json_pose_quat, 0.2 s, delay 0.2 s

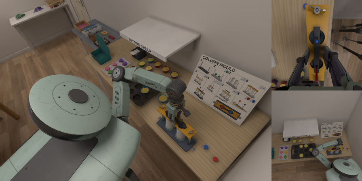R 476 -196 1000, 0 0 -100, -94 34 0, 42. Base. Camera 49 -368 1764, 49 48 -73, 54 -82 -18
{"arm": {"position": [0.476, -0.196, 1.000], "rotation": [0.001, -0.573, 0.819, -0.002], "gripper": 0.042}, "base": [0.000, 0.000, 0.000]}

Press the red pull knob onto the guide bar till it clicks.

{"arm": {"position": [0.471, -0.202, 1.042], "rotation": [0.000, -0.595, 0.804, -0.001]}}
